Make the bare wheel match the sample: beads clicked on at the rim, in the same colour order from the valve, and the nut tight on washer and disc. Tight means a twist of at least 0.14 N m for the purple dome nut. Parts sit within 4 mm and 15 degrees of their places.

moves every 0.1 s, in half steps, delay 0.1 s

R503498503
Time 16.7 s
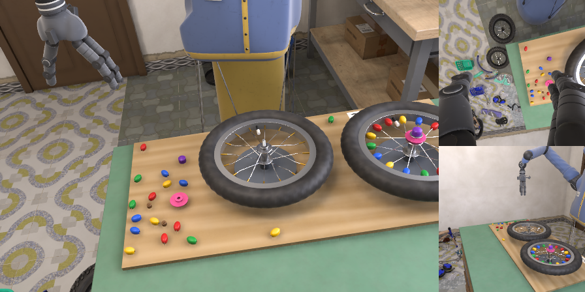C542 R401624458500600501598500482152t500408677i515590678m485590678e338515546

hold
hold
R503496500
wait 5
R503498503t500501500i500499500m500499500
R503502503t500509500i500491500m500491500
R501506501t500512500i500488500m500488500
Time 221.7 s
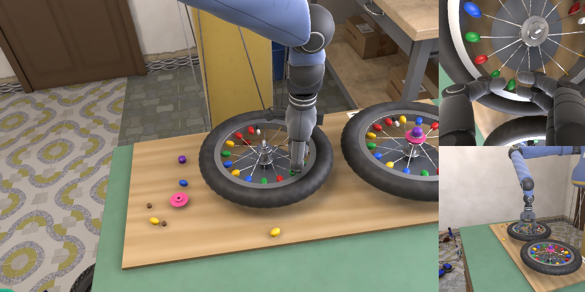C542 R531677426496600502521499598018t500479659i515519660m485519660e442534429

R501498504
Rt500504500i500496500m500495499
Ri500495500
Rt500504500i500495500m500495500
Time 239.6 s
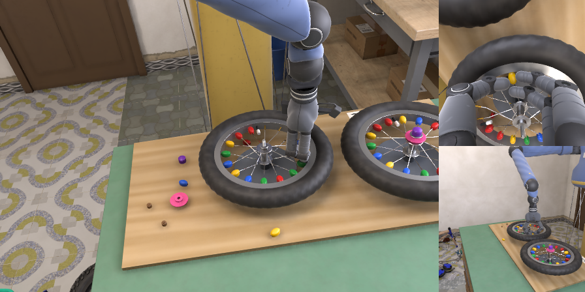C542 R535679436501600504466504406003t500485659i515515661m485505658e446530429

Rt500498500i500503500m500503500
Rt500496500i500504500m500504500
Rt500495500i500506500m500505500
Rt500497500i500506500m500509501
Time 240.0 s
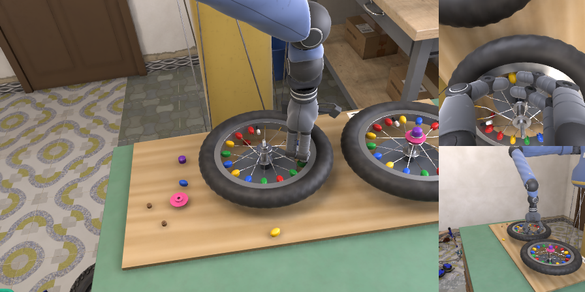C542 R535679436501600504466504406008t500482659i515517660m485508658e446530429

hold
Ri500504501m500506502
Rm500503501
hold
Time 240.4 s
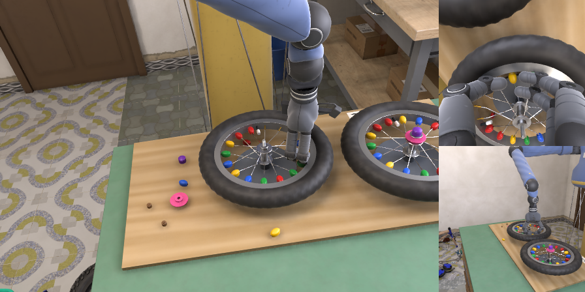C542 R535679436501600504466504406017t500480659i515522660m485517660e446530429

R500490503498498504500m500501500
R497484503495496507500i500501500
R497486503495496510500t500501500i500498500
R497492503495498510500i500495500
hold
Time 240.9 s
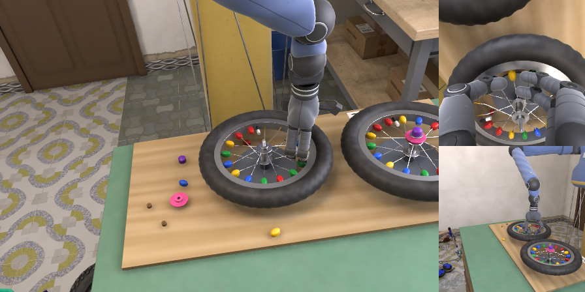C542 R535677436497600502468501405018t500480659i515523660m485518660e449528429

hold
hold
Rt500504500i500496500m500496500
Ri500495500m500495500
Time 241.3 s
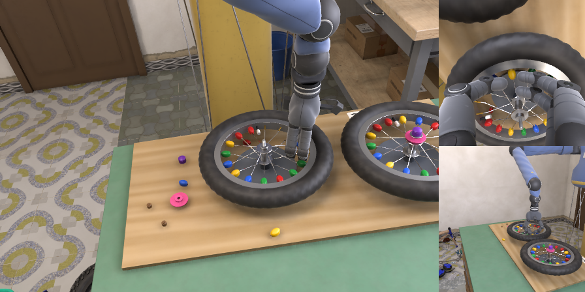C542 R534677436494600501468499405015t500481659i515518660m485518660e451527429

R503496503t500504500i500495500m500495500
Rt500504500i500494500m500495500
Rt500504500i500494500m500495500
Rt500504500i500494500m500495500
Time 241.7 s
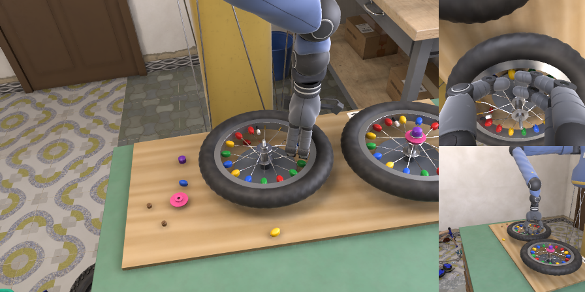C542 R534676436494600501468499405004t500485659i515513661m485512660e451527429

R501500501t500504500m500496500
R501506501t500500499i500499499m500499500
R500514503t500502498i500497498m500498499
R500518503t500504497i500496498m500497498
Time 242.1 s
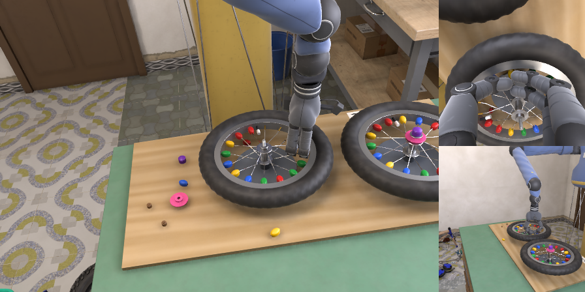C542 R534677436494600501468499405000t500490659i515507660m485508660e451527429

R501516501i500496499m500496498
R501518504
R501518504
R503516506500498503500
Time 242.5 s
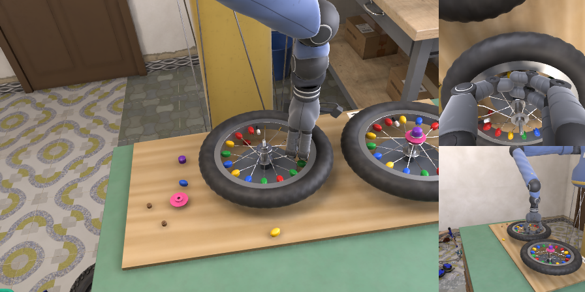C542 R534679435495600501468499405000t500492655i515506657m485505659e451529429

hold
hold
R500496506501500501500
R494474505501504501500t500498502i500502503m500503500
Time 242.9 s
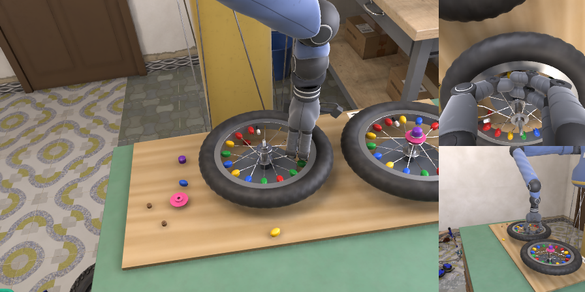C542 R534679435494600500468498405000t500492655i515506656m485505659e452529429

R476452503500518500500t500490502i500510502m500510501
R455436498500536500500t500486503i500513501m500513501
R432438497500550500500t500488501i500513501m500513501
R422448495500558500500
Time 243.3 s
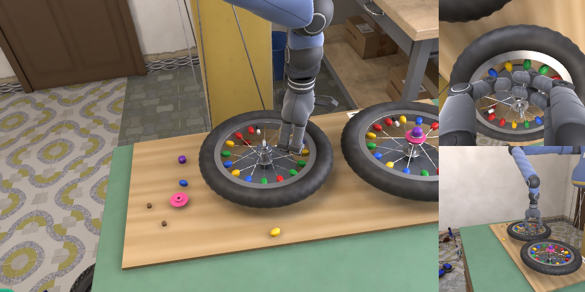C542 R529671435495600501456499410007t500484658i515513659m485513659e444524428

R418464494500564500500e400490513
R420480495500564500500e399498517
R420494495499564499500e400508521
R418504497500564500500e403516524
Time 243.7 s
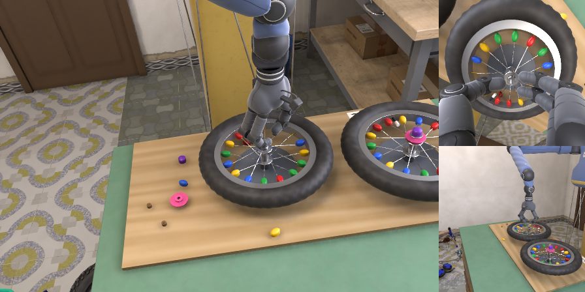C542 R513663433497600503421499438021t500477658i515521660m485521660e423521431

R418508494500564500500e405516527
R418512494499564499500
R417512495497564500500
R417512495499562501500
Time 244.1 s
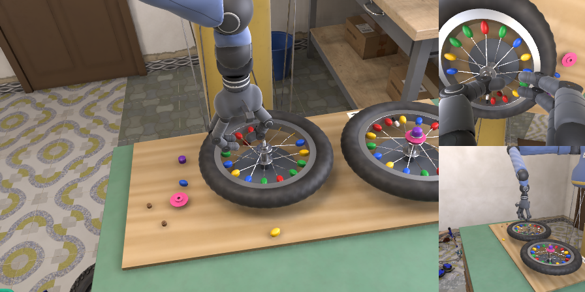C542 R495665432499600503402500481021t500477658i515521660m485521660e402524436

R420514495500562500500
R420514495499564499500
R418514497497564500500e425512542
R418518497499564501500
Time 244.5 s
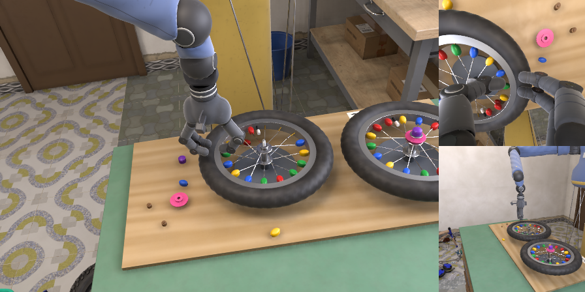C542 R477668430501600502404500527021t500477658i515521660m485521660e384528444

R420526495499562501500
R422540495499560501500
R439556496499548501500
R458566498499534501500
